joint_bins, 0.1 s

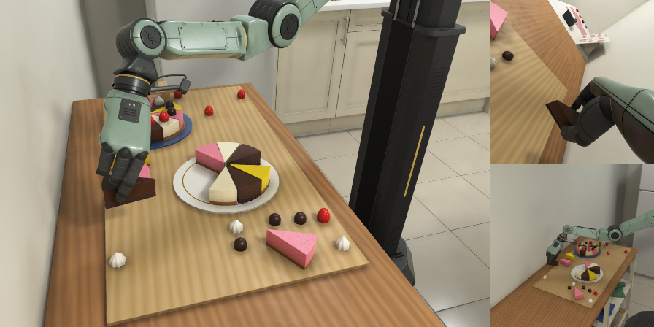R joints -25 57 43 25 -66 -69, 789 419 134, 34 -3 -94, 9 100 0, 20, tips 19 28 148, 20 82 150, 8 52 80, -13 50 71. Torso joints 665. Base. Camera 753 1066 579, -25 -80 -55, -96 29 1

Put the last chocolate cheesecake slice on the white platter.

128 129 126 128 129 127 12 128 128 128 128 128 128 128 128 128 128 128 128 134 128 128 128
